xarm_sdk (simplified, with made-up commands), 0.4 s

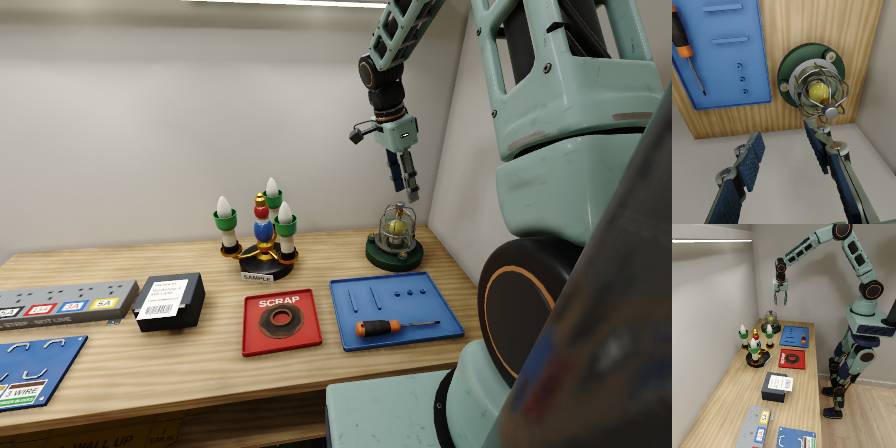R 586 -85 266, 6 -33 -94, 98 20 -1, 55. Base. Camera -87 187 580, 85 -13 -51, -14 -99 2
arm.set_servo_cartesian([585.8, -85.3, 266.1, -179.4, 19.3, 101.7])
arm.set_gripper_position(337)
base.move(0.0, 0.0, 0.0)

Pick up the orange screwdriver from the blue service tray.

arm.set_servo_cartesian([499.8, -22.8, 256.4, -178.4, 30.1, 97.7])
